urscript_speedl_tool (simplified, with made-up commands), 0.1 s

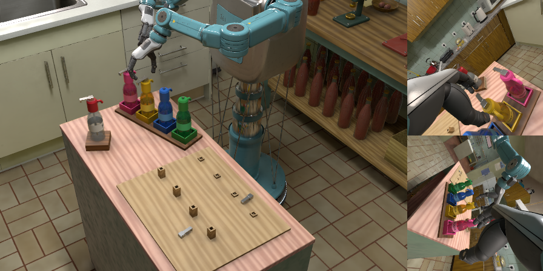R -251 988 1807, -38 88 -27, 22 -20 -95, 67, tips 15 6 124, 21 88 126, 4 87 126. L -220 996 1577, 0 100 0, 86 0 51, 60, tips 15 -9 124, 24 -84 125, 7 -84 125. Base. Camera 2098, 0 63 77, 100 0 0

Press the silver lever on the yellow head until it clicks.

right: speedl(in_tool([0.000, 0.000, 0.000, 0.00, 0.00, 0.00]), a=5)
right: rq_move(77)
right: set_thumb([0.000, 0.000, 0.000])
right: set_index([0.000, 0.000, 0.000])
right: set_middle([0.000, 0.000, 0.000])
left: speedl(in_tool([-0.011, -0.077, -0.011, -0.02, 0.01, -0.51]), a=5)
left: rq_move(96)
left: set_thumb([0.000, 0.000, 0.000])
left: set_index([0.000, 0.000, 0.000])
left: set_middle([0.000, 0.000, 0.000])
set_base([0.000, 0.000, 0.00])
